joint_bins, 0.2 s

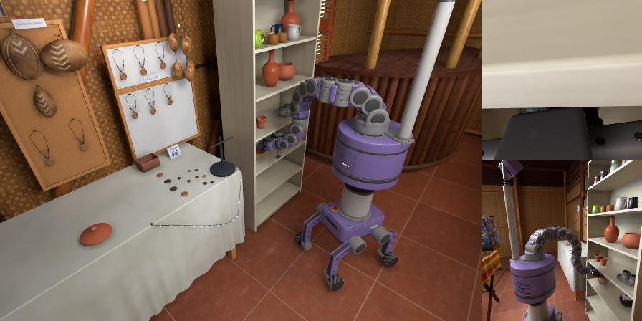R joints 29 29 28 25 -25 -25 -7, 395 -530 677, 51 -78 -35, -83 -55 1, 23. Torso joints 43. Base. Camera 1038 889 1521, -29 -80 -52, -93 36 -4

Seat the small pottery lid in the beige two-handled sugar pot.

118 131 124 120 151 134 146 0 128 128 128 128
